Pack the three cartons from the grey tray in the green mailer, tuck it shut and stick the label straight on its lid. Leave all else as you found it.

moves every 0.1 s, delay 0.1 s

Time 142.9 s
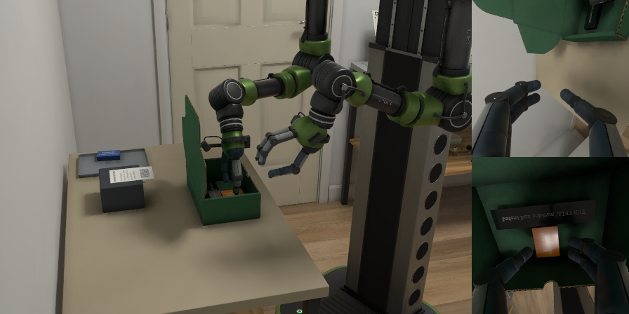C525 R495672587501600499477501597066t500458645i512541647m488541647e557617662 L516637534421557479556582514030t500524645i512477646m488477646e627617574

R487460556499514497500t500495500
R482470562499517496500
R478478565499519496500
R473486565499522496500
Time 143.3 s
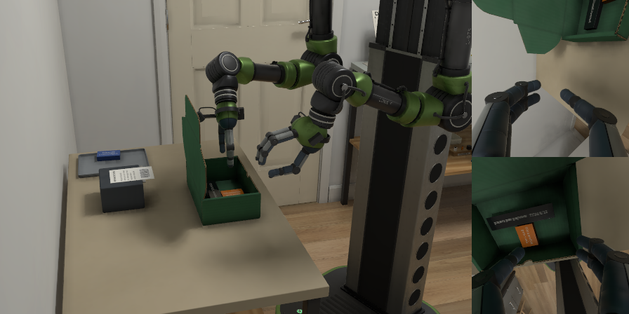C525 R491660602503600497489503599081t500451645i512549647m488548647e562616663 L516637534421557479556582514030t500524645i512477646m488477646e627617574

R468493564499523496500
R461498561499525497500
R456503558500527497500
R450506553500528497500
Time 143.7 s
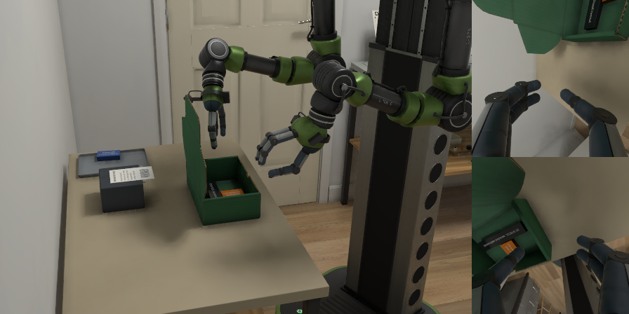C525 R480657624507599493517506598081t500450645i512549647m488549647e562617659 L516637534421557479556582514030t500524645i512477646m488477646e627617574

R446509548500529496500
R441511542500529496500
R438512536500530497500
R435512530500530497500
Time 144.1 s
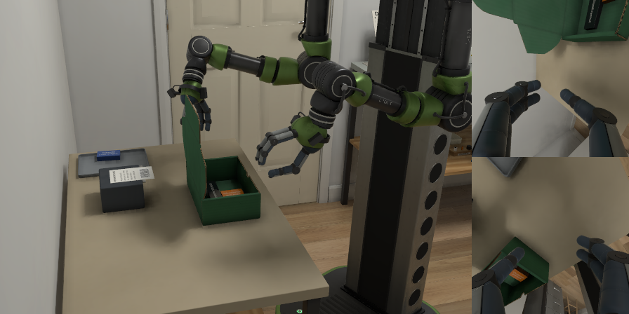C525 R463659638509599490547505588081t500450645i512549647m488549647e550617658 L516637534421557479556582514030t500524645i512477646m488477646e627617574

R433512524500529498500
R431512519500529498500
R430512514500528498500
R429511511500528497500
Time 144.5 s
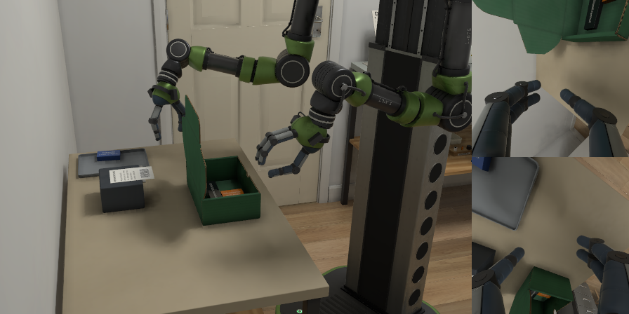C525 R445663645509599487569503572081t500450645i512549647m488549647e537616659 L516637534421557479556582514030t500524645i512477646m488477646e627617574

R428510508500528497500
R428508505500528498500
R429508503500527498500
R433507501500525498500
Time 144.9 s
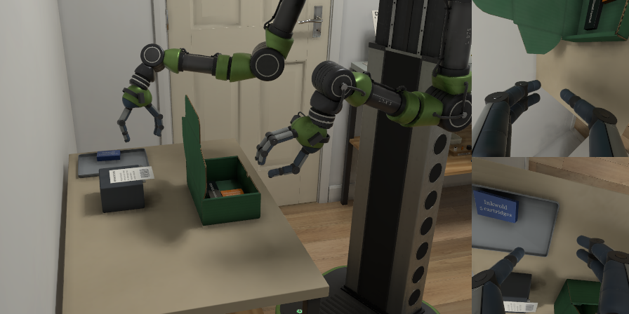C525 R419667648509598483589499545081t500450645i512549647m488549647e514609660 L516637534421557479556582514030t500524645i512477646m488477646e627617574

R439506500500522498500
R453505499500517499500
R467504499500512500500
R483503499500507500500
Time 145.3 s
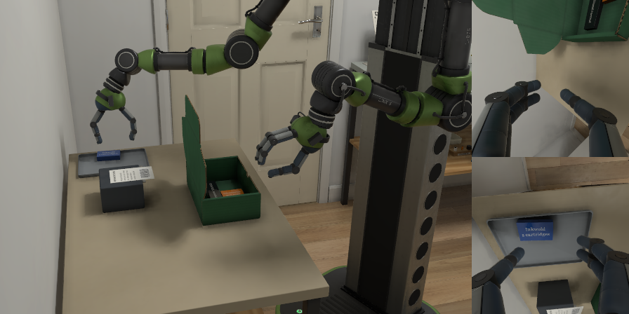C525 R401670648508598481597496523081t500450645i512549647m488549647e498600660 L516637534421557479556582514030t500524645i512477646m488477646e627617574

R493501499
hold
hold
hold
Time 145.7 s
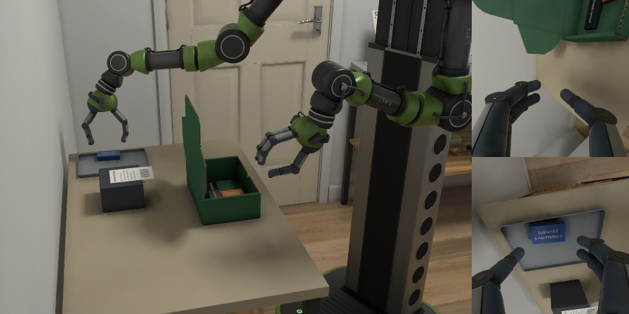C525 R397670648508598480598496519081t500450645i512549647m488549647e496598659 L516637534421557479556582514030t500524645i512477646m488477646e628617574

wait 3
R501498499
hold
hold
R502514500
R502529501
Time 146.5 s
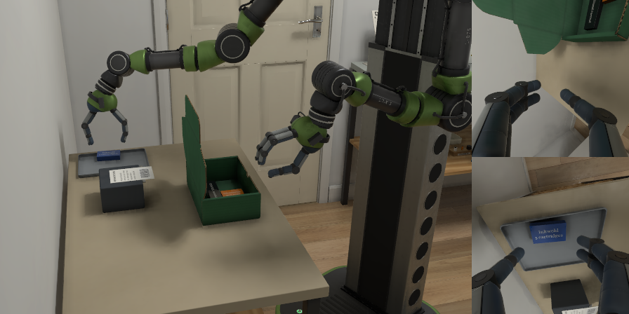C525 R397671647507598480598496519081t500450645i512549647m488549647e495598659 L516637534421557479556582514030t500524645i512477646m488477646e627617574

R502535502
R501529502500501501500
R502517501
R502508501
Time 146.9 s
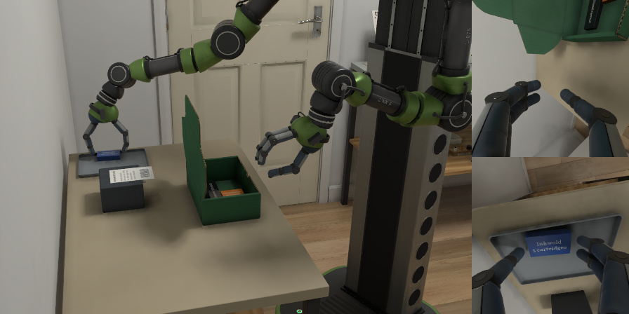C525 R397681648507598480598497518081t500450645i512549647m488549647e492595660 L516637534421557479556582514030t500524645i512477646m488477646e627617574

hold
hold
hold
hold
Rt500505500i500495500m500495500
